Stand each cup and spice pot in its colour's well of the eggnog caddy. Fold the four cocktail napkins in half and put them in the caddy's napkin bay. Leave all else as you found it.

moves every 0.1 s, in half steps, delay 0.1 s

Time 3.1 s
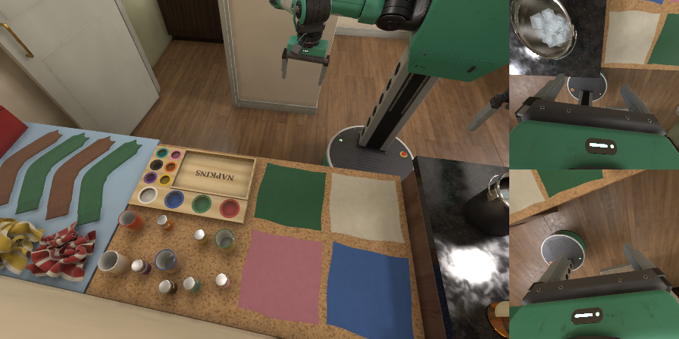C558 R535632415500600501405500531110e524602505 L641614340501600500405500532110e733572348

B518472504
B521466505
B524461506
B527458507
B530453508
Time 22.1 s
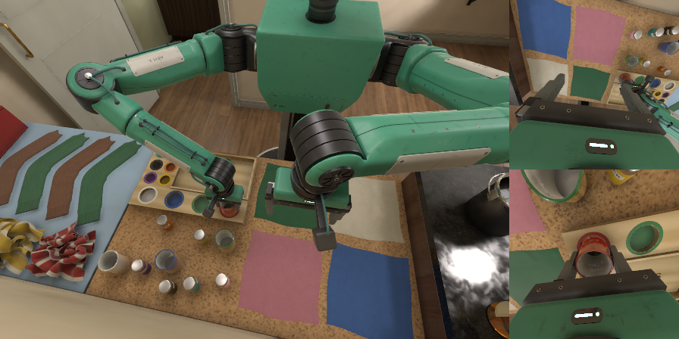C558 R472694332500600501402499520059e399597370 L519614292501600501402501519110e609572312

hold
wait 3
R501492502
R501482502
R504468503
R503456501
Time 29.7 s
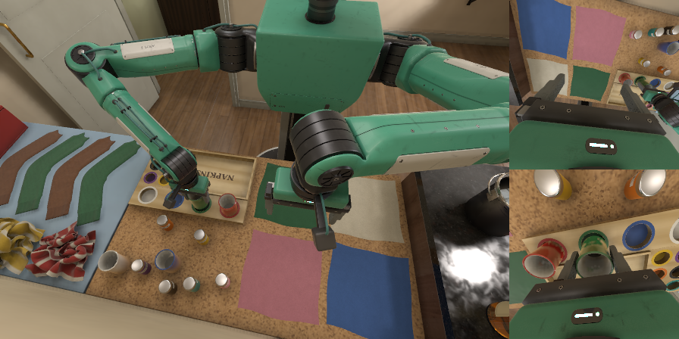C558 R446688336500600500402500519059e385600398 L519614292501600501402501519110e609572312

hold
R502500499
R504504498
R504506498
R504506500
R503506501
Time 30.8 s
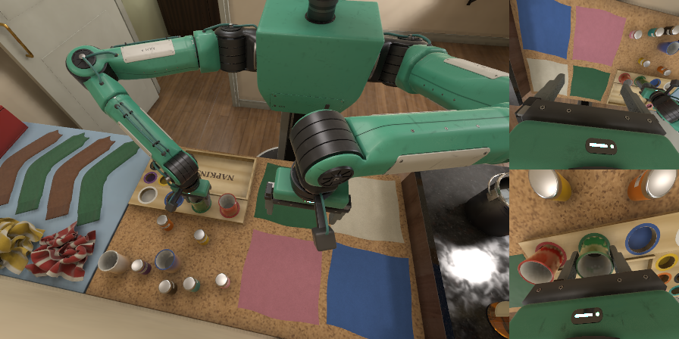C558 R446692335500600500402500519059e385601396 L519614292501600501402501519110e609572312

R504508503
R501506502
R501504502
R503496501
hold
hold
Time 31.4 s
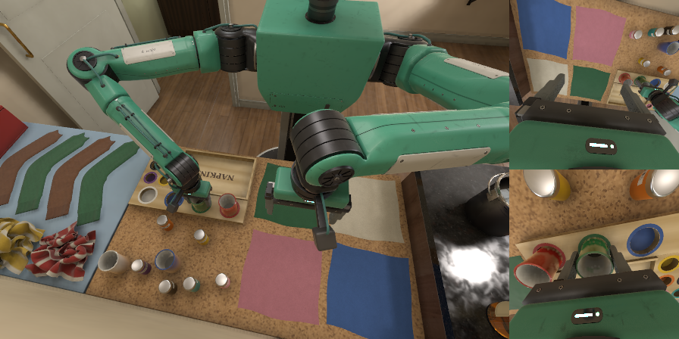C558 R446694335500600500402500519059e385602396 L519614292501600501402501519110e609572312

R501498502
hold
hold
R503496501500500500519
R503498501
hold
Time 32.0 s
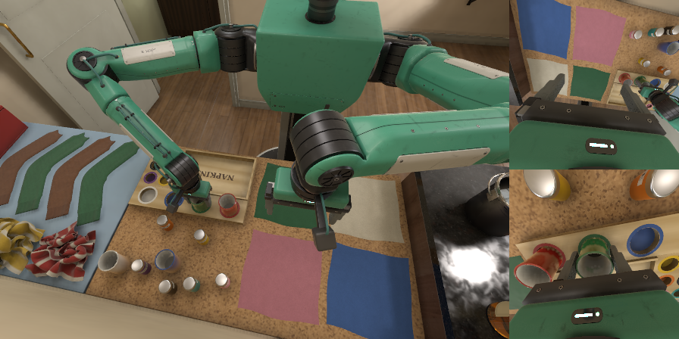C558 R446694335500600500402500519071e385602396 L519614292501600501402501519110e609572312

hold
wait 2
R501490502
R501480502
R504466503
R503454501
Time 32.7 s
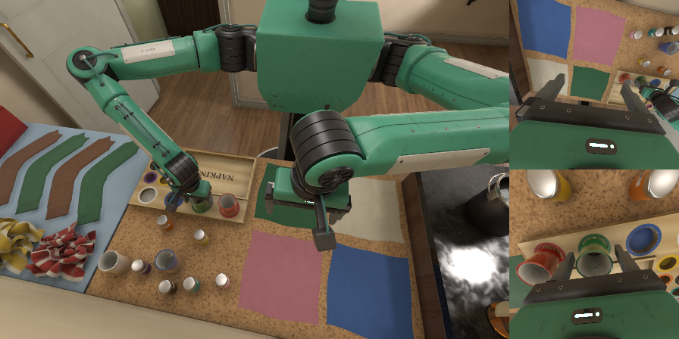C558 R446692335500600500402500519078e385602396 L519614292501600501402501519110e609572312

R499448494
R495448485
R489462468
R484476452e511484472
R479488439e515486462
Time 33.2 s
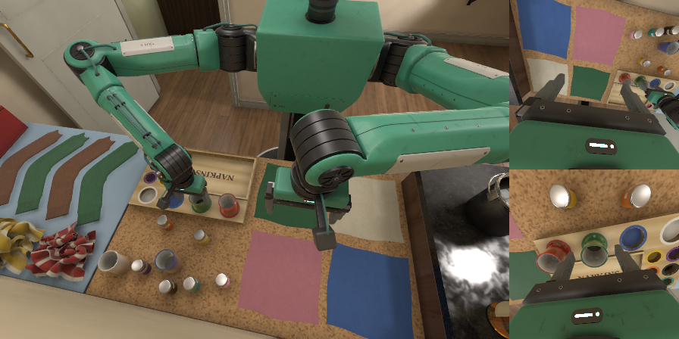C558 R445680331500600500402500519078e385598398 L519614292501600501402501519110e609572312

R474494428500500500500e517494456
R471500423e520498450
R470498419500500500500
R471498418
R472500420
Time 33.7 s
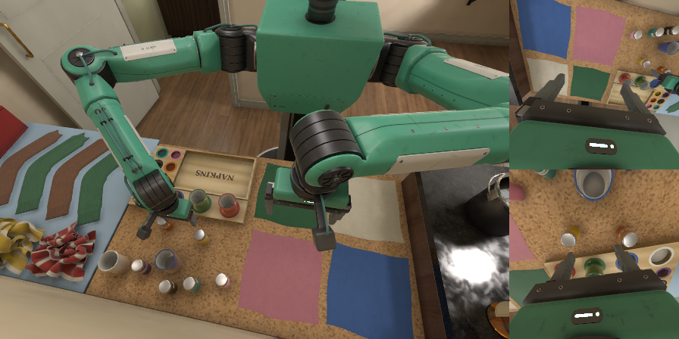C558 R437679311500600501402500519078e390596386 L519614292501600501402501519110e609572312

R471508423500500500500e530506443
R474516428
R477518440
R484514452
R489506468
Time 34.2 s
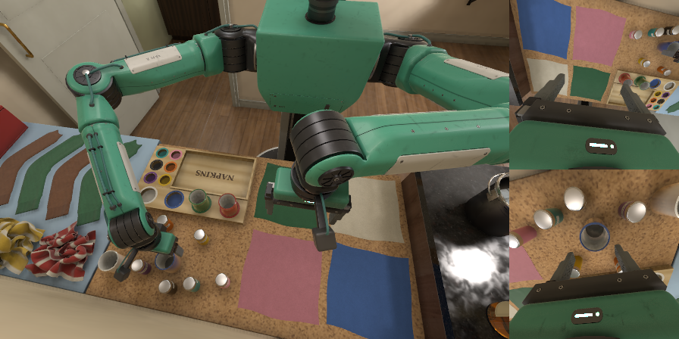C558 R430682291501600502402500519078e397599373 L519614292501600501402501519110e609572312

R494500483
R499496494
hold
hold
R501504502
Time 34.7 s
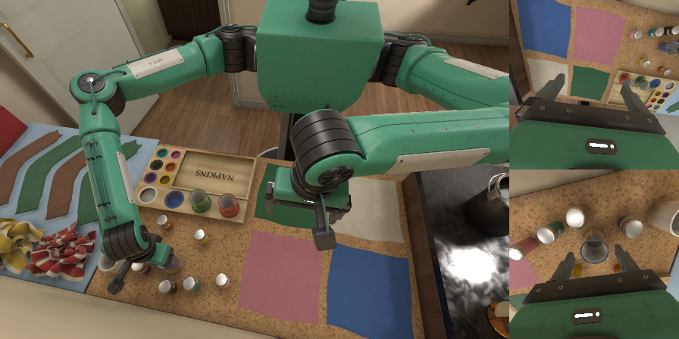C558 R427684285500600501402500519078e399600369 L519614292501600501402501519110e609572312

R501512502
R501524502
R504534503498502501500e507514488
R504540503e509512487
R502536504e507520488
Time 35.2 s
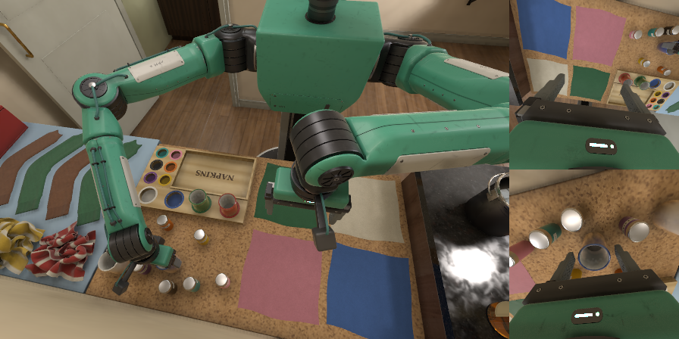C558 R427690285500600501402500520078e399602368 L519614292501600501402501519110e609572312

R502528504e506518490
R503514501
R503504501
hold
hold
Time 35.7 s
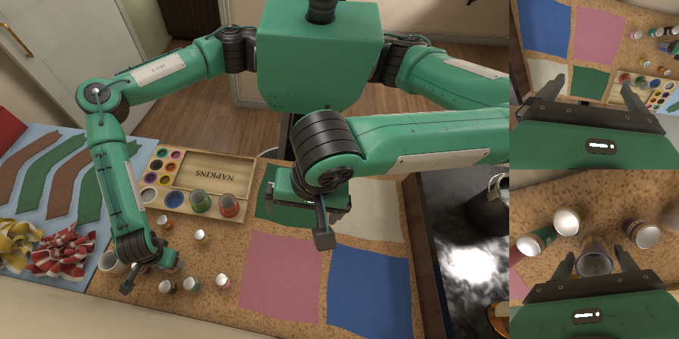C558 R427696285500600500402500520078e400605367 L519614292501600501402501519110e609572312

R501496502498500501496
hold
R503498501500500500496
hold
R504498503500500500496
hold
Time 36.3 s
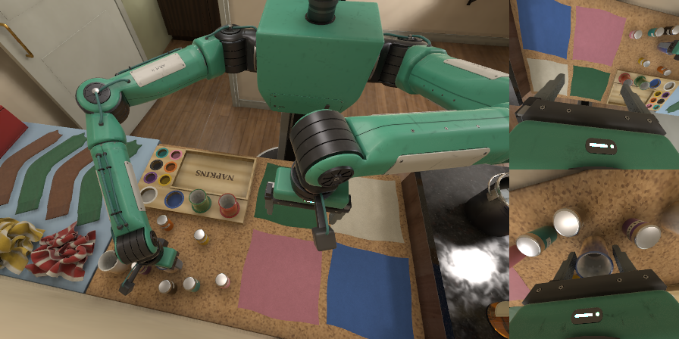C558 R427696285500600500402500520070e400605367 L519614292501600501402501519110e609572312

R501496502500500500496
hold
R503496501501500502496
hold
R501498502500500500496
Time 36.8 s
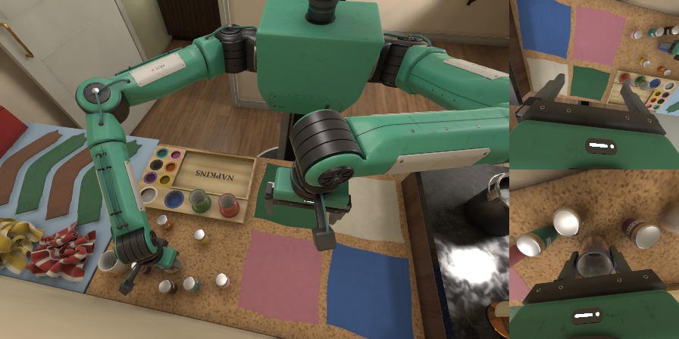C558 R427696285500600500402500520059e400605367 L519614292501600501402501519110e609572312

R501498502
R501498502498500501496
hold
hold
hold
